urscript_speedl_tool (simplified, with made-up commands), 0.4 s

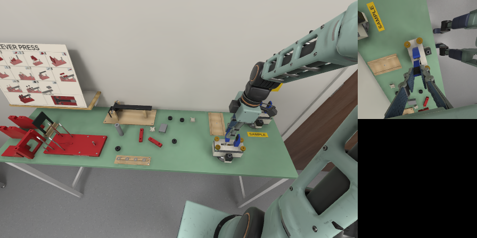R 216 529 368, -10 99 1, -9 0 -100, 19. Base. Camera 712, 0 77 64, 100 0 0

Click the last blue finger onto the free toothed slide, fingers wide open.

speedl(in_tool([-0.001, 0.005, 0.002, 0.00, 0.00, 0.00]), a=5)
rq_move(236)
set_base([0.000, 0.000, 0.000])
